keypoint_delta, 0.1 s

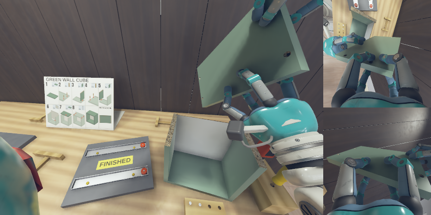R 177 91 225, -13 -32 94, 80 -59 -9, 44, tips 0 -29 123, 29 0 123, 0 29 123, -29 0 123. L 185 -22 246, -15 93 33, -77 -32 56, 21, tips 0 15 121, 15 0 121, 0 -19 122, -18 0 121. Base. Head 36 34. Camera 478, 0 57 82, 100 0 0

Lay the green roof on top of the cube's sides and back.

R501500500505497499494505500t500505500i495500500m500495500r505500500 L500499499511504493489495510t500484490i474493481m499534474r530493479 B500500500
